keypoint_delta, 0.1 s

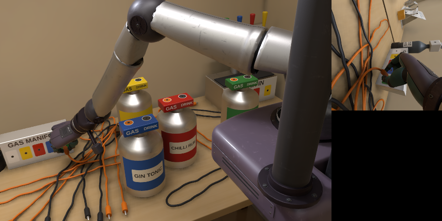R -364 628 858, -22 81 54, -92 0 -39, 3, tips 14 34 124, 16 59 125, 6 45 62, -10 43 56, -22 42 51. Base. Camera 1464, -2 50 87, 100 5 0

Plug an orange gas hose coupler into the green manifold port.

R500500500496500499504500502t504514495i502488496m500500500r500500500l500500500 B500500500
